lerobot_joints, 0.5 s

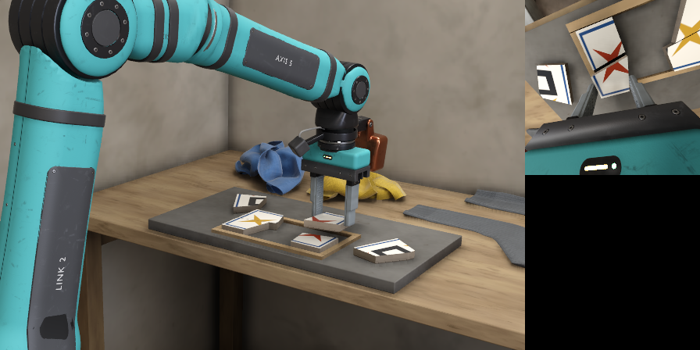R joints 0 6 103 0 71 -3, 708 0 64, 0 0 -100, -4 100 0, 56. Camera -461 -848 532, 73 63 -27, 66 -75 2
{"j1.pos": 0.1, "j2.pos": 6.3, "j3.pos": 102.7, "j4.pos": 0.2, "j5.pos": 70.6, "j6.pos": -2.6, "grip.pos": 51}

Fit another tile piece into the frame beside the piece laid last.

{"j1.pos": 0.0, "j2.pos": 6.6, "j3.pos": 104.1, "j4.pos": 0.2, "j5.pos": 68.9, "j6.pos": -2.6, "grip.pos": 43}
